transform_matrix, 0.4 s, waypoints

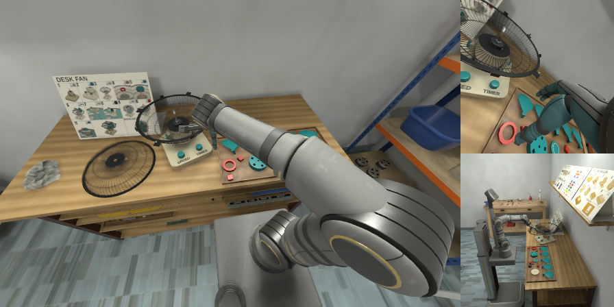R 394 139 208, 0 0 -100, 97 -24 0, 76, tips 13 -5 105, 18 84 105, 3 84 105. Base. Head -9 53. Camera 13 148 607, 60 -9 -79, -15 -99 0
matrix: 0.238 0.971 -0.001 0.394 0.971 -0.238 0.002 0.139 0.001 -0.001 -1.000 0.208; gripper: 0.076; thumb: 0.013 -0.005 0.105; index: 0.018 0.084 0.105; middle: 0.003 0.084 0.105
base: 0.000 0.000 0.000
head: -0.148 0.919

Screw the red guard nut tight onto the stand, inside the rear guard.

matrix: 0.496 0.869 0.001 0.392 0.869 -0.496 0.000 0.097 0.000 0.001 -1.000 0.054; index: 0.017 0.085 0.105
